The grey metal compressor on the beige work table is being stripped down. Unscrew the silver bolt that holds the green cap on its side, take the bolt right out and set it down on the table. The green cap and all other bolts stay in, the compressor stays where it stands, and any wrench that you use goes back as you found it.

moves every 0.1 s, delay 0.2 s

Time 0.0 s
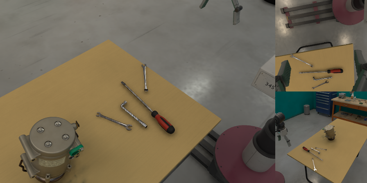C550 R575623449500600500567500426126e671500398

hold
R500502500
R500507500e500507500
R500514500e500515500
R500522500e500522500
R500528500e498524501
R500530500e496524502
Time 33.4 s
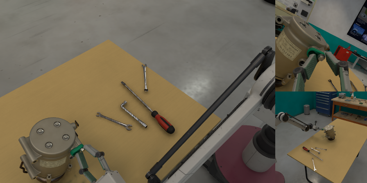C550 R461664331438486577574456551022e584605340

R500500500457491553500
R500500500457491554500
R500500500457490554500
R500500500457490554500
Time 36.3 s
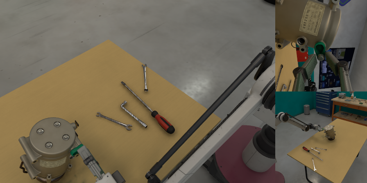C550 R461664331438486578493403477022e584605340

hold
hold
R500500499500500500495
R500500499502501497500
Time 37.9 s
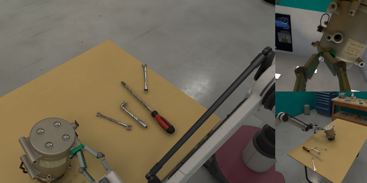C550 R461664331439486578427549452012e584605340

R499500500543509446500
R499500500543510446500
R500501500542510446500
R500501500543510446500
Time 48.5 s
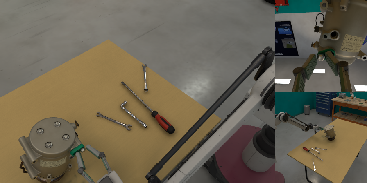C550 R461664330438486578425480437022e584605340

R500500500457490553500
R500500500457490553500
R500500500459491551500
R500500500472494535500
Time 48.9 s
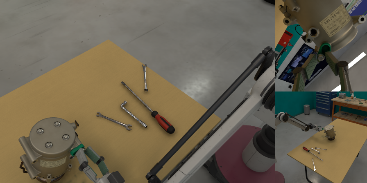C550 R461664330438486577470413461022e584604340

R500500500486497517500
R500500500496499505500
hold
hold
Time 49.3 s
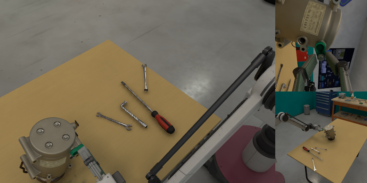C550 R461664330438486578493403477022e584604340

hold
R500500500500500500486
hold
hold
hold
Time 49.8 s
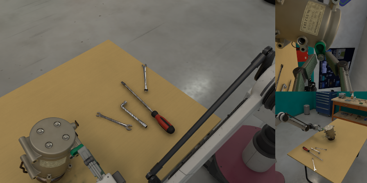C550 R461664330438486577493403477018e584604340

hold
R501500499501500500495
R501500499503501497500
R500500500515504481500
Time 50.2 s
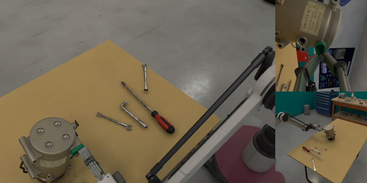C550 R461664330438486577493403477012e584605340

R500500500529507464500
R500500500539509451500
R500500500542509447500
R500500500542509446500
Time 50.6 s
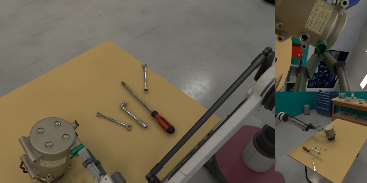C550 R461664330439486578458423452012e584605340

R500500500542510446500
R500500500543510447500
R500501500543510447500
R500500500543510446500
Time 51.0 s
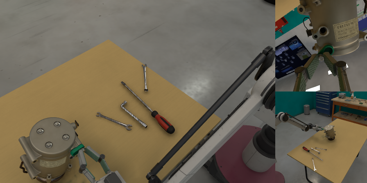C550 R461664330439486578422497438012e584605340

R499500500543510446500
R499500500543510446500
R500500500543509446500
R500500500543509446500
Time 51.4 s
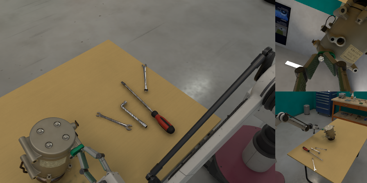C550 R461664330439486578436567462012e584605340

R500500500543510446500
R500501500543510446500
R500501500543510447500
R500500500543510447500
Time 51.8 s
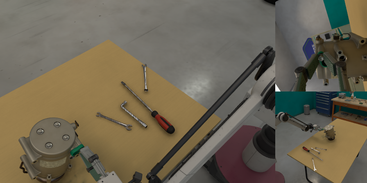C550 R461664330438486578503598520012e584605340

R499500500543510446500
R500500500543510446500
R500500500542510446500
R500500500543510446500
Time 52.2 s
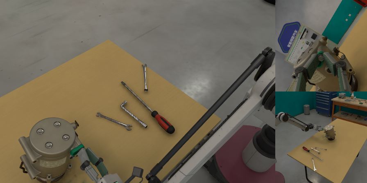C550 R461664330439486578562552559012e584605340

R500500500543510446500
R500500500543509446500
R500500500540509449500
R500500500528506465500
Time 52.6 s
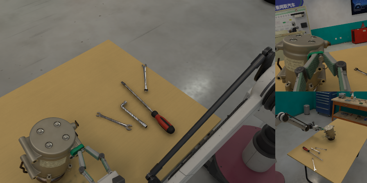C550 R461664330439486578579479558012e584605340

R500501500514503483510
hold
hold
hold
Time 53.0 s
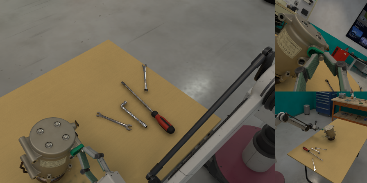C550 R461664330438486577565434539012e584605340

hold
hold
hold
R500499500
